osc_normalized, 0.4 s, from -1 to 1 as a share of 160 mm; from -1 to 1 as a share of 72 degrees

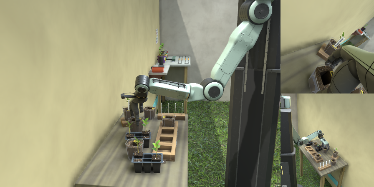R 300 -539 97, 0 -1 -100, -74 -67 1, 79, tips 20 8 148, 31 105 150, 8 107 149, -14 49 73. Base. Camera 1457 215 633, -82 -51 -27, -52 85 -3

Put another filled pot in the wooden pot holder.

[-0.084, 0.237, 0.164, -0.001, -0.001, 0.371, -0.12, 0.000, 0.000, 0.000, 0.000, 0.000, 0.000, 0.000, 0.000, 0.000, 0.000, 0.005, -0.018, 0.000, 0.000, 0.000]
